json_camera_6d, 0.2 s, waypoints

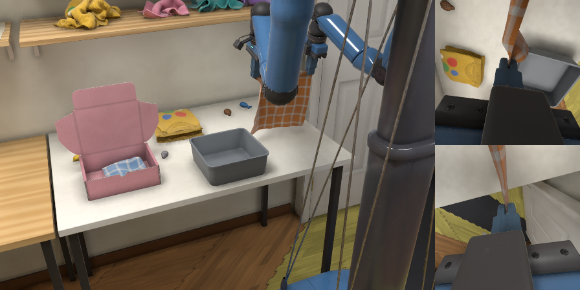R 349 -280 1627, -5 77 63, -36 -60 71, 2. L 135 -256 1544, -5 77 64, 36 61 -70, 2. Base. Camera 1584, -3 -88 -48
{"right": {"position": [0.349, -0.280, 1.627], "rotation": [-0.931, 0.196, -0.310, -0.363, -0.604, 0.710], "gripper": 0.002}, "left": {"position": [0.135, -0.256, 1.544], "rotation": [0.931, -0.196, 0.307, 0.361, 0.610, -0.705], "gripper": 0.002}, "base": [0.000, 0.000, 0.000]}

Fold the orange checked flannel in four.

{"right": {"position": [0.350, -0.280, 1.627], "rotation": [-0.931, 0.197, -0.308, -0.363, -0.605, 0.709], "gripper": 0.000}, "left": {"position": [0.135, -0.256, 1.543], "rotation": [0.931, -0.196, 0.308, 0.361, 0.611, -0.704], "gripper": 0.005}, "base": [0.000, 0.000, 0.000]}
